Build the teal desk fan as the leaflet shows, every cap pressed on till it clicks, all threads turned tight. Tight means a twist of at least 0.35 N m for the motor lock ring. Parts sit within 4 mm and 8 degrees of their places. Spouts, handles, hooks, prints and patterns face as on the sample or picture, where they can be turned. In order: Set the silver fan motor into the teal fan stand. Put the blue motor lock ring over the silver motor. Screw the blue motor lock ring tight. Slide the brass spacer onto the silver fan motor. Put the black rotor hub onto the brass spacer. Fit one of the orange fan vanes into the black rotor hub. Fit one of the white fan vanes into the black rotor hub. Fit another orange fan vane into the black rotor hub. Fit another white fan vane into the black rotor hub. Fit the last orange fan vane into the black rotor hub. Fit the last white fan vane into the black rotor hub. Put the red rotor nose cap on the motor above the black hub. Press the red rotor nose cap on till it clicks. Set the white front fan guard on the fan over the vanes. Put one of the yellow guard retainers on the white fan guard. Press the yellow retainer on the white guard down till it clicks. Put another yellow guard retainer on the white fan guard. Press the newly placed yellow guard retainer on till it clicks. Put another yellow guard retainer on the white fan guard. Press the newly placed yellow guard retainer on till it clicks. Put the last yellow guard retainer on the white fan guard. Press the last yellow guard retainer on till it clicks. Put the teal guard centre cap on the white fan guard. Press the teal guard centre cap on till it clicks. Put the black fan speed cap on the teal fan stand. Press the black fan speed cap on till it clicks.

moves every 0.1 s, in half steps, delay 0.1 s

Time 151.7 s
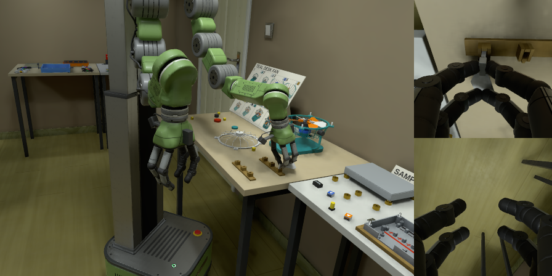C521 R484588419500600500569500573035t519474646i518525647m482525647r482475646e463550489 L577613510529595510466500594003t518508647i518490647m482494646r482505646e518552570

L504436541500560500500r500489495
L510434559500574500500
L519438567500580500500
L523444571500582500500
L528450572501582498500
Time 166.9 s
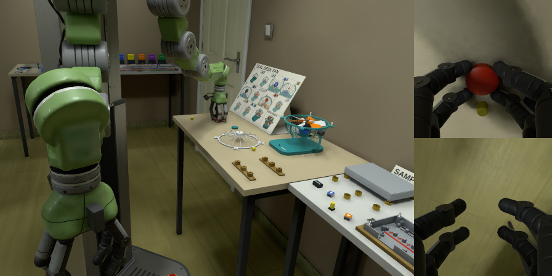C521 R460587343500600500569500573035t519474646i518525647m482525647r482475646e438549413 L520622653500600500452500588022t518518647i518480647m482481647r482517647e490544585

L498500499t500494498i500507498m500504498r500494498
Lt500490497i500513496m500509496r500489496
L498494499i500512496m500509497r500490496
L500486497t500493498
L503474490500498500500
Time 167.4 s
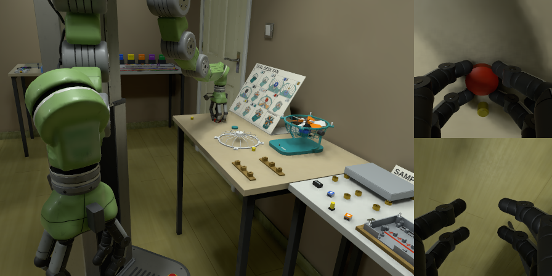C521 R460587343500600500569500573035t519474646i518525647m482525647r482475646e438549413 L520622653500600500452500588019t519516646i518481647m482482646r482515646e489544584

L511464476500496500500
L522454449500494500500
L534446423500490500500t500493497i500512496m500509497r500491497
L541444408500488500500t500492496i500514495m500510496r500490496
L545444403499488502500t500491497i500515495m500512496r500488496
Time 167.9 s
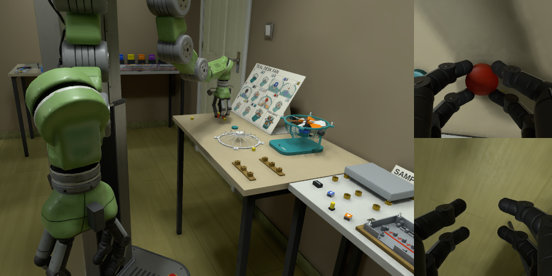C521 R460587343500600500569500573035t519474646i518525647m482525647r482475646e438549413 L526611641500600501447499585019t519516646i518481647m482483646r482515646e489548571

L546448399497488500500t499491497
L547450400497488500500m500511496
L547450400497488500500r500488495
L546450402498490499500
L546454402498490499500
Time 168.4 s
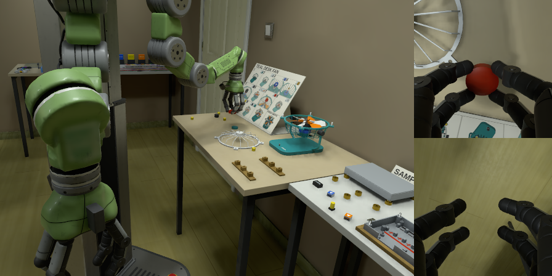C521 R460587343500600500569500573035t519474646i518525647m482525647r482475646e438549413 L538598615500600501438499578019t519516646i518482646m482483646r482515646e488550557

L542456406497488500500
L533464425497490500500
L524474446497494500500
L514486473
L505496491t500494498i500510497m500506498r500493498
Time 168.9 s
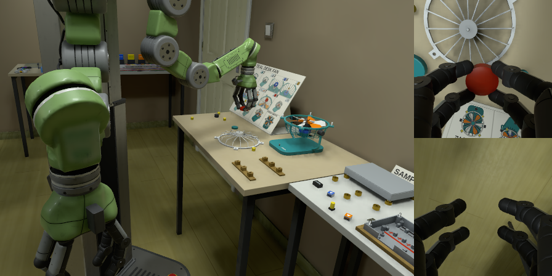C521 R460588343500600500569500573035t519474646i518525647m482525647r482475646e438549413 L548589596500600501432500574019t519516646i518481646m482483646r482515646e489548551

hold
hold
Lr500492497
hold
B500503502
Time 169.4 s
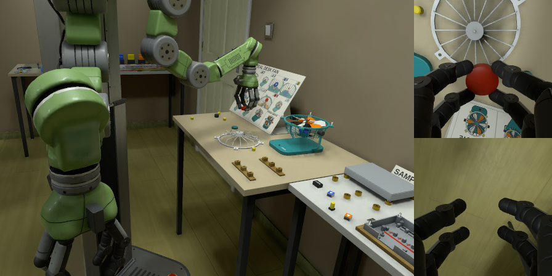C521 R460588343500600500569500573035t519474646i518525647m482525647r482475646e438549413 L548589596500600500432500574019t519516647i518481647m482483646r482515646e489548551

B499511506
B499522513
B498534520
B497545526
B495553531
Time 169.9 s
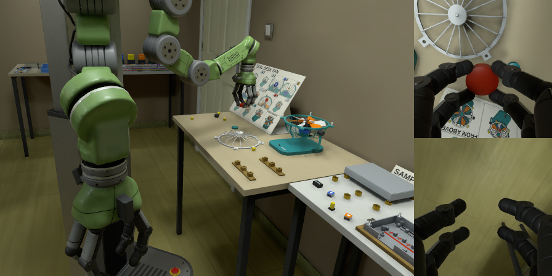C521 R474588360501600501564499577035t519474646i518525647m482525647r482475646e447549426 L546588617500600500428500569019t519516647i518481647m482483646r482515646e491548567

B495558534
B495561536
B495561535
B495558534
B496553531
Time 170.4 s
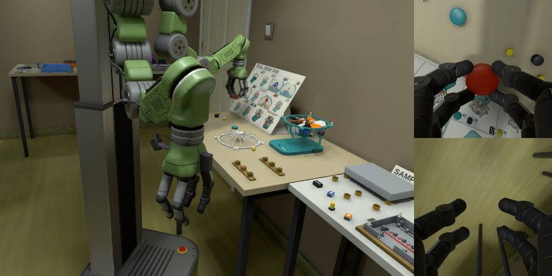C521 R498587394500600500555500584035t519474646i518525647m482525647r482475646e464549458 L540589658500600500420500560019t519516647i518481647m482483646r482515646e490548603

B496546527
B497536522
B498525516
B500513508
hold
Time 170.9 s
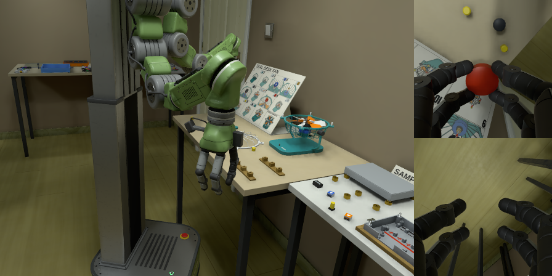C521 R510587416500600500548500587035t519474646i518525647m482525647r482475646e472549477 L534589682500600499416500555019t519516647i518481647m482483646r482515646e487548623

hold
hold
Li501511496m501506498r501492496
Li501511496m501506498r501492496
Li501511496m501506498r501492497
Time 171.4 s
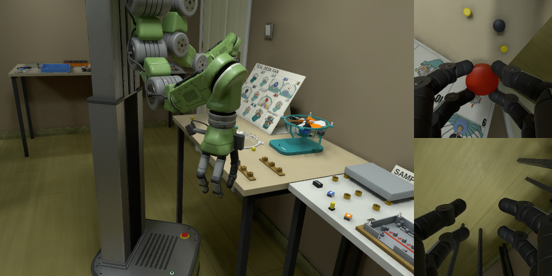C521 R510588414500600500548500587035t519474646i518525647m482525647r482475646e472549477 L534588680500600500416500555019t519516647i518481647m482483646r482515646e488548623

hold
hold
hold
L512494474500498500500
L532492449500494500500t499493497i501511496m501506498r501492497
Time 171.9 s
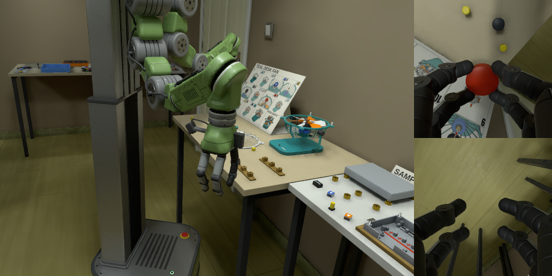C521 R510588414500600500549500587035t519474646i518525647m482525647r482475646e472549477 L535588679500600500416500554019t519516647i518481646m482483646r482515646e488548623

L550492422500492500500i501511496m501506498r501492497e505498471
Re500500500 L561492405500490500500i501511496m501506498r501492497e504494465
Re500502500 L567492397500490500500i501511496m501506498r501492497e507490468
Re500504500 L569494394498490499500t499492497i501512496m501508498r501490497e514492473
L571494395498488499500i501513495m501509497r501489496
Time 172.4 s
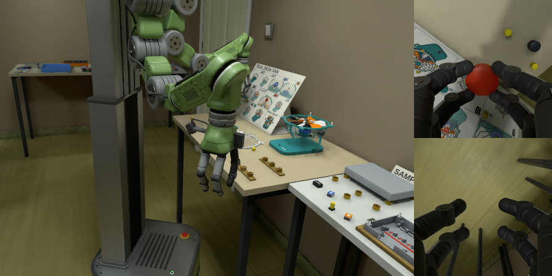C521 R510588414500600500548500587035t519474646i518525647m482525647r482475646e472549477 L551586656499600501412499547019t518516646i518481646m482483646r482515646e490546615

L571494395498488499500t499491497i501515495m501510497r501488496
L572492397498488499500i501515495m501511497r501488496
L572492397498488499500i501515495m501511497r501489496
L571494398498488499500i501514495m501510497r501489496
L574492398498488499500i501514494m501510496r501489495
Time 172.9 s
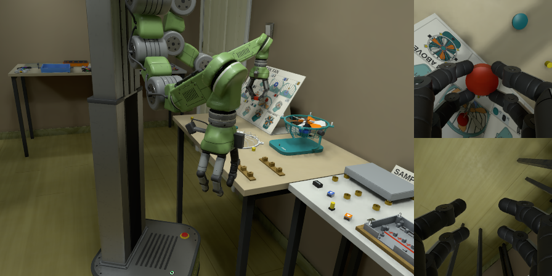C521 R510588414500600500548500587035t519474646i518525647m482525647r482475646e472549477 L570585628499600501407499537019t518516646i518482646m482483646r482515646e500547609

L574492398498488499500i501514494m501510496r501489495
L574492398498488499500i501514495m501510497r501489496
L576494399497488498500i501514495m501510497r501489496
L576494399498488496500i501514495m501510497r501489496
L576492399500488497500i501514495m501510496r501488496
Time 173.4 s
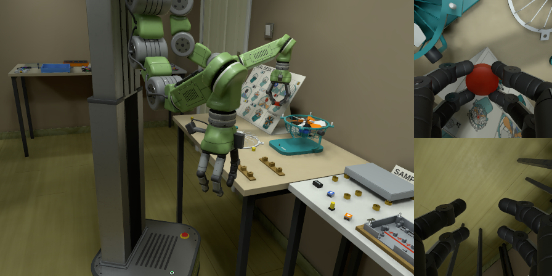C521 R510588414500600500549500587035t519474646i518525647m482525647r482475646e472549477 L590584602499600501404499527019t518516646i518482646m482483646r482515646e516544602

L576492399498488499500i501514495m501510496r501488496
L576494402498488499500i501514495m501510496r501489496
L572498407500490497500i501514495m501510496r501489495
L559500424498492496500i501514495m501510497r501489496
L542504446498492496500i501514495m501510497r501489496
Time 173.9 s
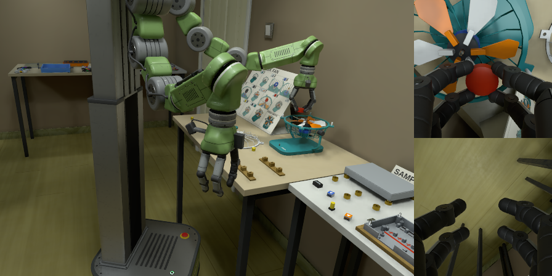C521 R511588414500600500548500587035t519474646i518525647m482525647r482475646e472549477 L609584576499600501401499516019t518516646i518482646m482483646r482515646e534535590

L522502474i501514495m501510497r501489496
hold
L499498504t500492497i501512496m501508497r501491496
Lt500493498i501510497m501506498r501493498
Li501510497m501506498r501493498
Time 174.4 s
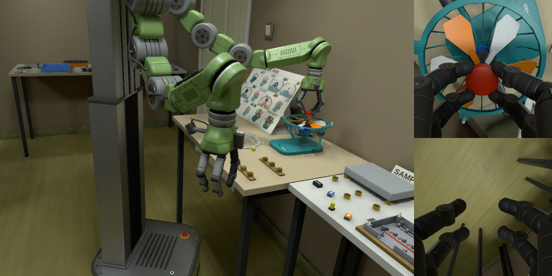C521 R510588414500600500549500587035t519474646i518525647m482525647r482475646e472549477 L611584573500600501401500515019t519516646i518481646m482483646r482515646e536532589

Li501511496m501506498r501492497
L498498506i501511496m501506498r501492497
Lt499493497i501511496m501506498r501492497
Li501511496m501506498r501492497
Li501511496m501506498r501492497
